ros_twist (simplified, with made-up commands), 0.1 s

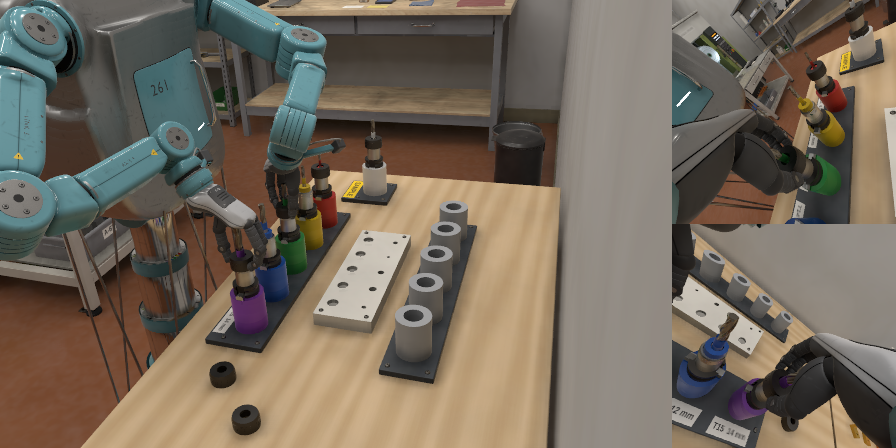R 324 -194 153, 1 1 -100, 99 -17 0, 36, tips 13 21 124, 24 72 125, 6 72 125. L 323 5 153, 0 0 -100, 74 -67 0, 37, tips 14 -20 124, 24 -71 125, 6 -72 125. Base. Camera 805 -1007 702, -31 83 -47, 95 32 -6

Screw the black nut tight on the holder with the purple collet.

right_twist: {linear: {x: 0.004, y: 0.005, z: -0.005}, angular: {x: -0.01, y: 0.00, z: 1.58}}
right_gripper: {position: 0.039}
right_thumb: {thumb_x: 0.000, thumb_y: -0.013, thumb_z: 0.001}
right_index: {index_x: 0.000, index_y: 0.022, index_z: 0.001}
right_middle: {middle_x: 0.000, middle_y: 0.012, middle_z: 0.001}
left_twist: {linear: {x: 0.000, y: 0.000, z: 0.000}, angular: {x: -0.01, y: 0.03, z: 1.60}}
left_gripper: {position: 0.039}
left_thumb: {thumb_x: 0.001, thumb_y: 0.022, thumb_z: 0.003}
left_index: {index_x: -0.002, index_y: -0.014, index_z: 0.001}
left_middle: {middle_x: 0.000, middle_y: -0.018, middle_z: 0.002}
cmd_vel: {linear: {x: 0.000, y: 0.000}, angular: {z: 0.00}}
